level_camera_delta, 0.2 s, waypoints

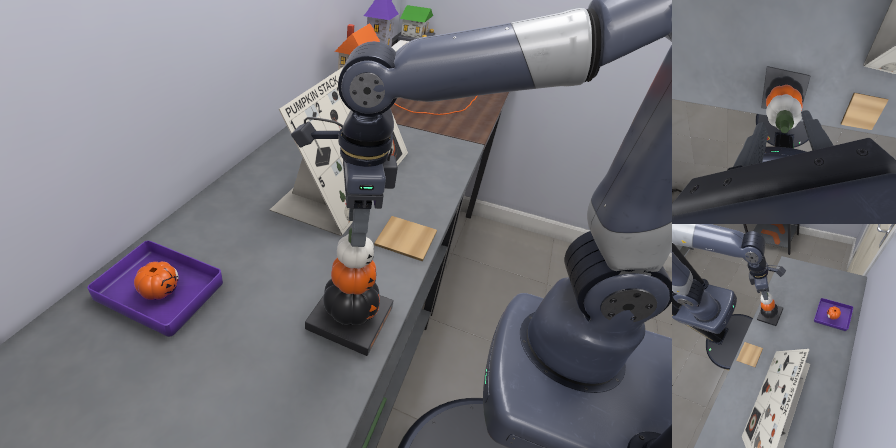R 46 413 510, -1 100 0, -3 0 100, 50. Base. Camera 630, 2 63 78, 100 -3 0

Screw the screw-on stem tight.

R502475500498497510530
